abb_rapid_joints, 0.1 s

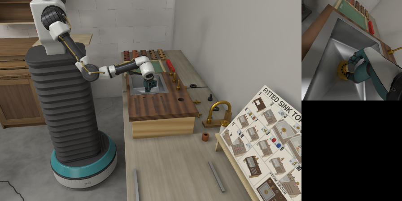R joints 24 25 79 57 -89 -65, 493 -317 90, -1 -1 -100, 45 90 -1, 25, tips 14 25 125, 24 65 126, 6 65 126, -10 40 66, -21 39 60. Torso joints 445. Base. Camera 136 -1468 786, 26 80 -54, 95 -31 1
MoveAbsJ [23.9,25.4,78.8,57.3,-89.0,-64.5], vmax, fine, tool0;
g_MoveTo 24.9;
Set_thumb [14.4,25.0,124.6];
Set_index [24.0,65.2,125.9];
Set_middle [6.3,64.5,125.9];
Set_ring [-9.6,40.0,66.0];
Set_little [-21.4,39.0,59.6];
Set_torso [445.0];
Set_base [0.0,0.0,0.0];

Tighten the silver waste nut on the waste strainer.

MoveAbsJ [13.8,24.6,92.2,44.7,-75.3,-33.9], vmax, fine, tool0;
g_MoveTo 7.3;
Set_thumb [16.4,45.0,119.6];
Set_index [22.0,53.2,123.0];
Set_middle [6.3,56.5,121.9];
Set_ring [-9.6,40.0,63.0];
Set_little [-20.3,39.0,56.6];
Set_base [0.1,0.2,0.0];
